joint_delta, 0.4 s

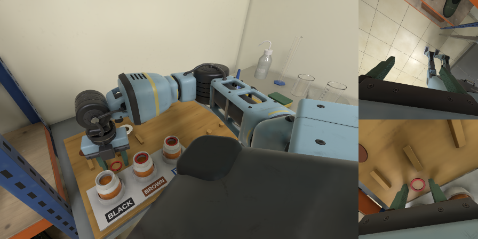R joints 105 46 -86 108 -96 90 -82, 473 -215 24, -1 0 -100, -59 -80 1, 50. L joints 44 126 13 130 -41 93 -142, 261 345 294, 0 0 -100, 0 -100 0, 110. Torso joints 442. Base. Head -56 40. Camera 141 -71 455, 43 -64 -64, -83 -55 0

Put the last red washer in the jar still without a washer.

R500500500500500500500480 B500500500
